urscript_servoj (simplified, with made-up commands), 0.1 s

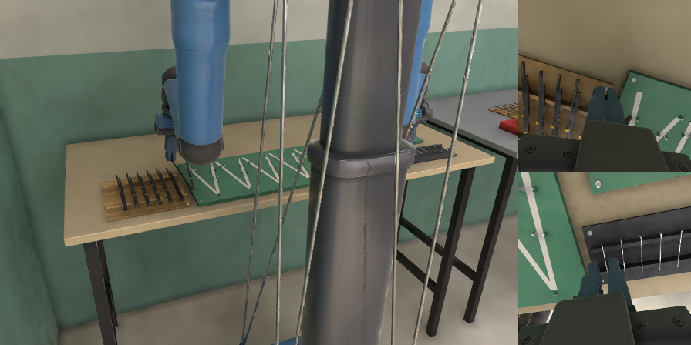R joints 48 3 106 0 -109 -48, 326 -490 37, 0 0 -100, 0 -100 0, 13. L joints -3 8 101 -9 -108 5, 486 226 44, 2 15 -99, 8 -99 -15, 3. Torso joints 697. Base. Camera -700 419 547, 84 -33 -43, -37 -93 0
right: servoj([0.8431, 0.0535, 1.8580, 0.0035, -1.9102, -0.8423])
right: rq_move(221)
left: servoj([-0.0582, 0.1482, 1.7567, -0.1589, -1.8899, 0.0850])
left: rq_move(247)
set_torso([0.697])
set_base([0.000, 0.000, 0.0000])

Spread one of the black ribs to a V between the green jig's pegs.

left: servoj([-0.1667, 0.1664, 1.7265, -0.1680, -1.8900, 0.1603])
left: rq_move(254)
